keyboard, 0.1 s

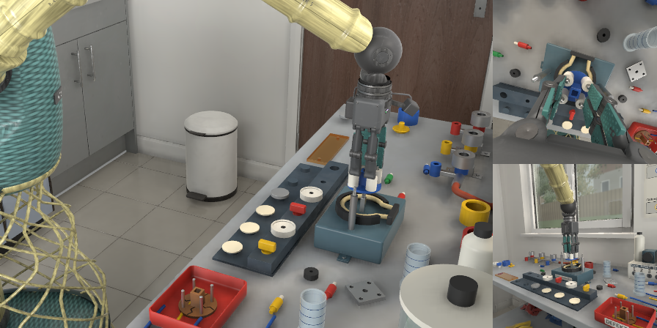R 247 581 1178, 0 100 0, -44 0 -90, 42. Camera 747, 0 45 90, 100 -1 0

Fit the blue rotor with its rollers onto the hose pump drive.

> f2 s1 x6
